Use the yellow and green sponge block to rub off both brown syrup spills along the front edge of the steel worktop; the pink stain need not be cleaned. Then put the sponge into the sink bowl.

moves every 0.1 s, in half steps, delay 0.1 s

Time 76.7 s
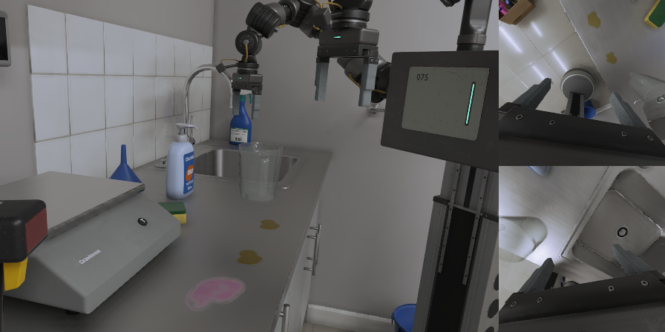C512 R497531564500600500450500586110e536442610 L543509444500600500449500586110e602439423

hold
R500496500 L500496500
R500488500e500488500 L500488500e500488500
R500474500e500474500 L500474500e500474500
R500460500e500460500 L502460500e500460498
R502450500e502452500 L502450500e500452500
R502440500e504446500 L502440500e502446504
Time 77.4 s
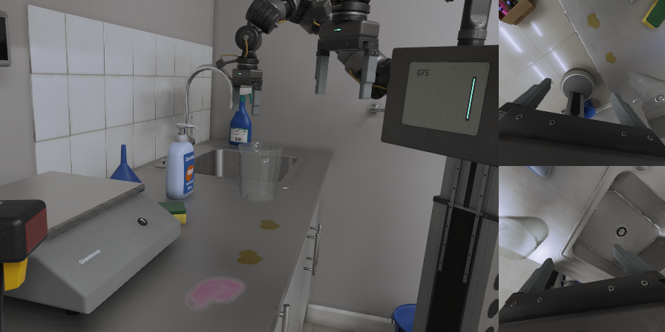C512 R497526564500600500450500586110e536435610 L543504444500600500449500586110e602432423

R502440500e504446500 L500440500e503446506
R500446500e502450500 L500446500e500450504
R500452500e500454500 L500454500e500454500
R500456500e498454500 L500456500e500454498
R500456500e498454500 L500456500e500454498
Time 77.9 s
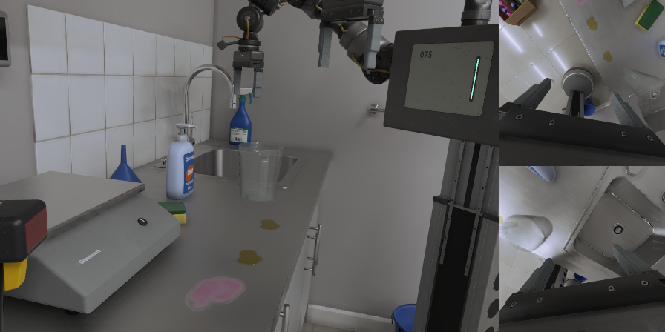C512 R497513564500600500450500586110e537423610 L543491444500600500449500586110e602420424

R500454500e500452500 L500454500e500452500
R500452500e500452500 L502452500e500452500
R502450500e500452500 L502452500e500452500
R502452500e500454500 L500452500e500454498
R502454500e500454500 L500454498e500454500
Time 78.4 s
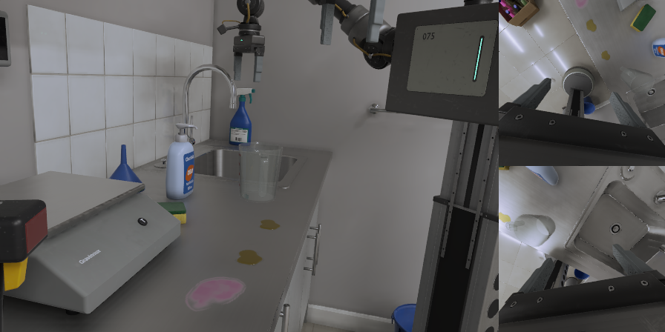C512 R497501564500600500450500586110e537412610 L543479444500600500449500586110e602409424

R500454498e500454500 L500454498e500454500
R500454500e500454500 L500454500e500454500
R500454500e500454500 L500454500e500454498
R500458500e498454500 L500458500e500456498
R500468500e494460501 L502468500e497460492
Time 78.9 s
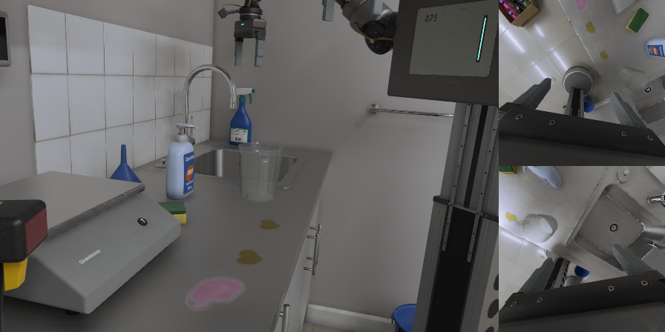C512 R497491564500600500450500586110e536401610 L543469444500600500449500586110e602398424

R500480500e494474501 L502480500e497474494
hold
hold
hold
hold
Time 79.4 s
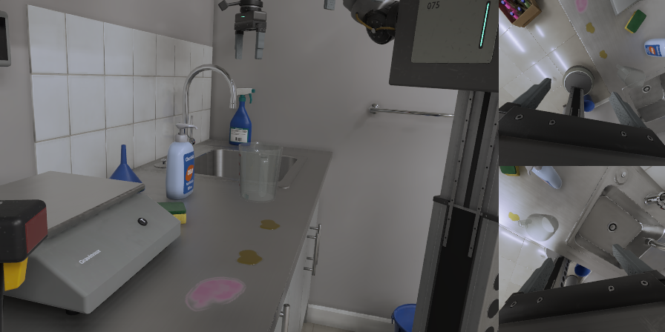C512 R497488564500600500450500586110e536398610 L543466444500600500449500586110e602395423

hold
R502498500496500502500
R502500502491500507500 L500498500
R505502506483498512500
R507502509475496516500
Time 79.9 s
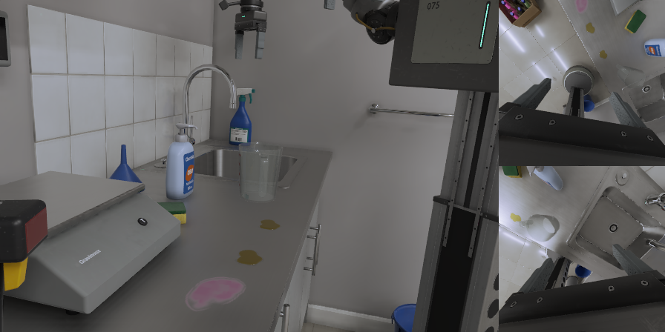C512 R497488564496600495449503586110e537400615 L543466444500600500449500586110e602395423

R509504509470496521500
R509508507466494523500
R506512501466492525500
R506514497466492525500
R503514492468492525500
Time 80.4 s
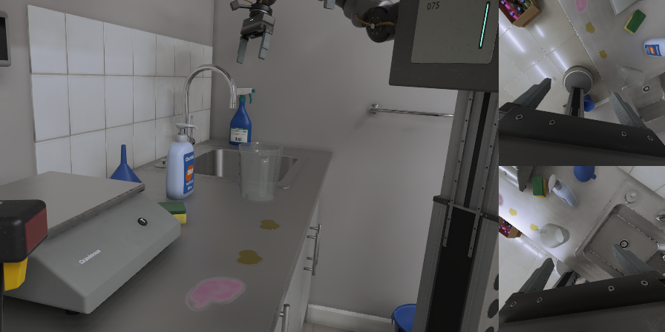C512 R499489566481594471444513582110e546420640 L543465444500600500449500586110e602395423

R503516488470492523497
R500518484474492521500
R500520480476492520500e485714508
R497524474476492520500e486710485
R495532470476492520500e506680479
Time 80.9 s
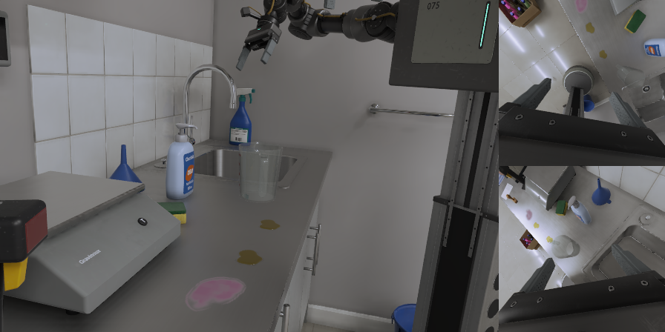C512 R499494562466578447434521573107e546465647 L543465444500600500449500586110e602394423

R492542459474492525500e531640487
R491546445472492527496e543618492
R487552425471492529500e545602490
R483554407473492529494e531604469
R478550394478494524500e504602443
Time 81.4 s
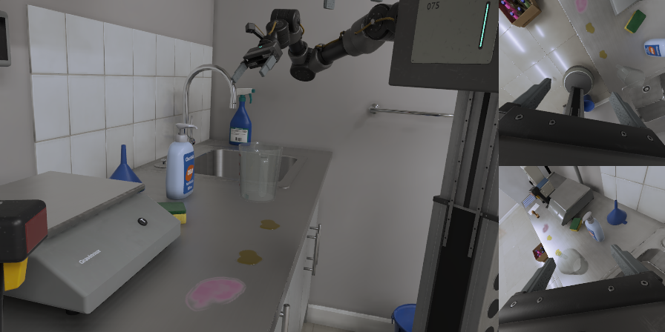C512 R496504550457558431426521564101e553493643 L543465444500600500449500586110e602394423

R476542382484494518500e478600418
R474530378493498511500e450576400
R474522376498500504497e433556388
R470514376506506499500e417536375
R468514381510508497500
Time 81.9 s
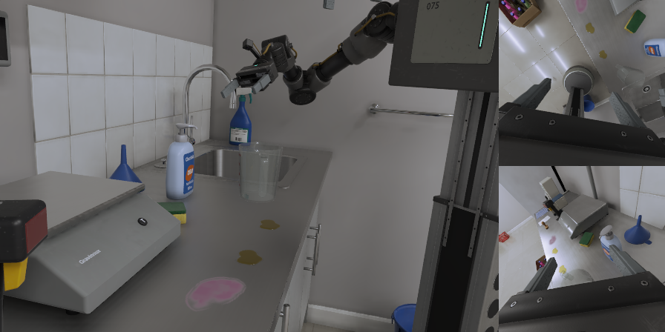C512 R489513520453548426423518561098e542511620 L543465444500600500449500586110e602395423

R462514381514512495500
R461520385515514492497e424490361
R457528388517520490500e426472365
R457538392521524490500e437464366
R458552402523528488500e454470362
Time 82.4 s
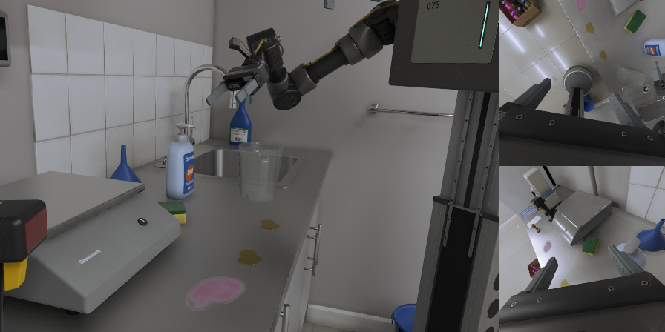C512 R480519492447560440433514573095e524508587 L543465444500600500449500586110e602395423

R459564410523530488500
R462578421523532486500
R467586435523534484497
R473592448520536482500
R478596460518536482500
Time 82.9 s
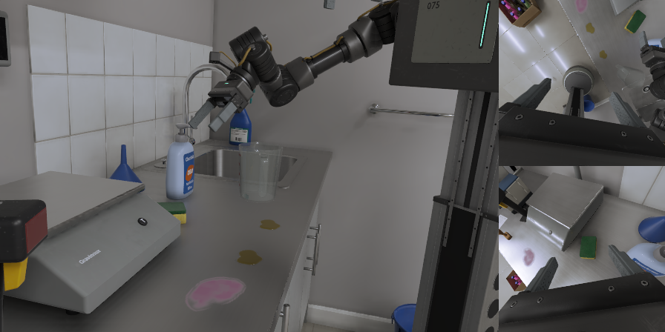C512 R472534475443574464452506588092e522506557 L543465444500600500449500586110e602394423

R481592470517532484500
R486586479515528486500
R491564489509522489500
R495546494505516493500
R496524500502508496500
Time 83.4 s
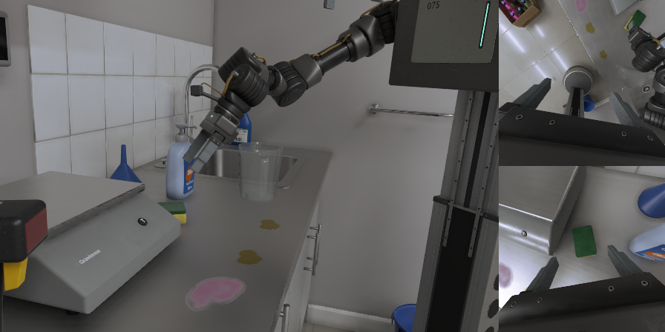C512 R468553469447583486474500597092e525504542 L543465444500600500449500586110e602394423

hold
hold
R500500502
hold
R498504498
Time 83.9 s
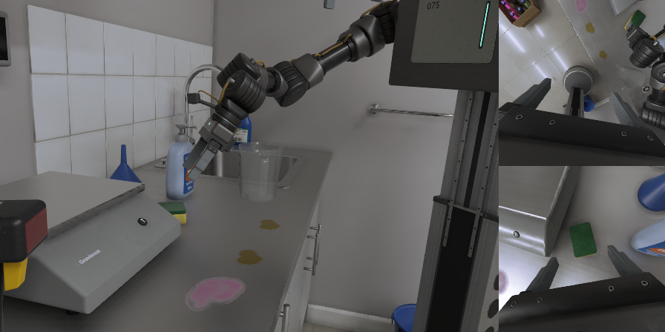C512 R468555469447584487475500597092e525504542 L543465444500600500449500586110e602394423

R490512497498500504500
R475528494497498508500
R457548492495498513500
R447562491496496517500
R447570491496496517500
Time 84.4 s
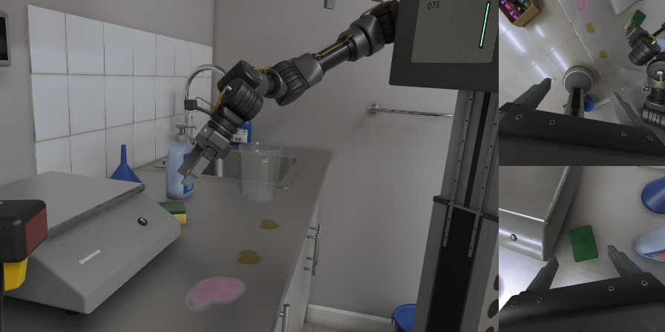C512 R461563467442580484474500597092e524503542 L543465444500600500449500586110e602394423

R459570492497496512500
R471566493497498508500
R483556494
R492542497
R496526498
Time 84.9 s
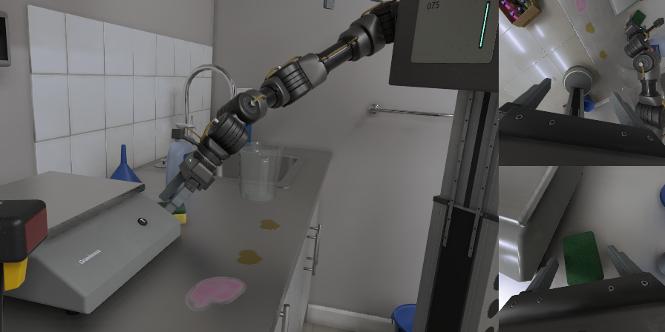C512 R454576466437576482473500596092e528504534 L543465444500600500449500586110e602394423

R498514500
hold
hold
R502500502500500500460
R500500502500500500460
